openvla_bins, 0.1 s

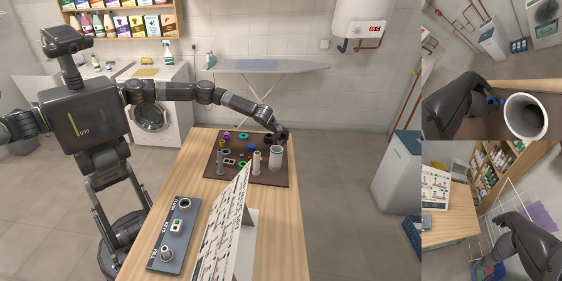R -441 116 466, 6 82 57, 59 43 -68, 96, tips 15 -12 123, 21 106 124, 4 106 125, -13 107 122, -28 104 102. L 344 22 1187, 6 82 58, -92 27 -29, 11, tips 15 -29 124, 15 -65 125, 6 -43 74, -10 -40 66, -21 -39 59. Base. Camera 1654, -6 -82 -57

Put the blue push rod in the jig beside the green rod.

128 128 128 128 128 128 255 128 128 128 128 128 128 128 128 128 128 128 128 128 128 128 128 132 131 128 128 128 28 128 128 128 128 128 128 128 128 128 128 128 128 128 128 128 128 128 128
